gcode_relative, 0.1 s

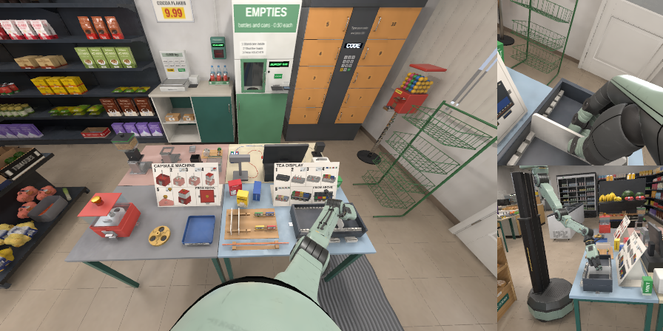R 682 -463 97, 28 1 -96, 14 -99 3, 1, tips 20 46 149, 31 66 150, 9 66 150, -13 52 67. Base. Head 6 43. Camera 113 8 975, 73 7 -68, 10 -100 0

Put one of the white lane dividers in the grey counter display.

G91 G1 X0.0 Y0.0 Z0.0 A0.0 B0.0 C0.0 S1.1
M100 (thumb) -0.4 -1.1 -0.2
